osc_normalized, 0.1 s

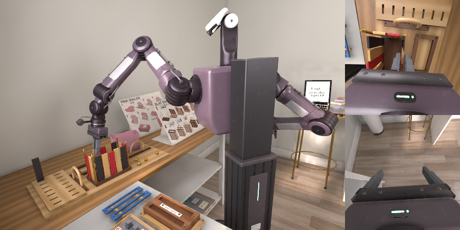R 323 -478 -5, 40 -55 -73, -81 -59 0, 110. L 237 596 133, -11 20 -97, 88 48 0, 12. Base. Camera -721 499 542, 92 -28 -27, -31 -95 -6

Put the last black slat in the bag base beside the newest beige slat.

[0.000, 0.000, 0.000, 0.000, 0.000, 0.000, -1.00, -0.003, -0.001, 0.052, -0.005, -0.011, 0.000, 0.57, 0.000, 0.000, 0.000]
